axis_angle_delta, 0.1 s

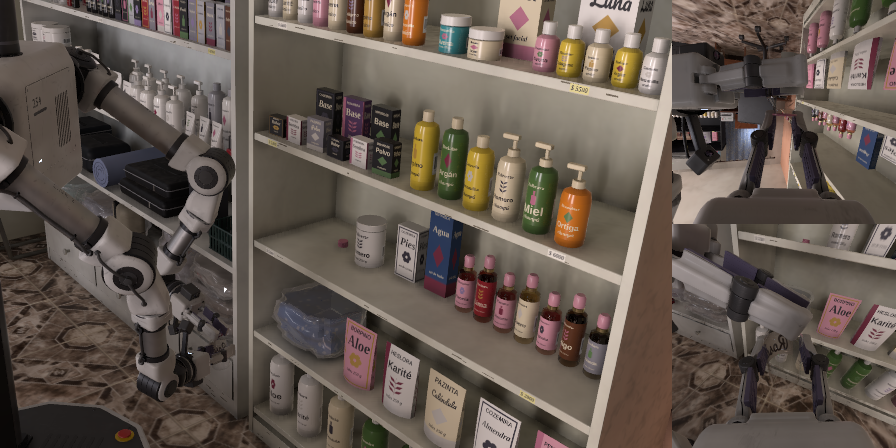R 433 122 551, 43 89 -15, 89 -41 19, 40. L 427 119 604, 79 -52 -32, 54 84 -4, 20. Camera 756 -1383 1508, -4 92 -38, 100 6 4

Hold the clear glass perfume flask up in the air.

right position: -0.1 -0.1 0.4; rotation: 0.48 -0.83 -0.28 0.3; gripper: 2.9
left position: 0.0 0.0 0.4; rotation: 0.47 -0.23 0.85 0.2; gripper: 1.2
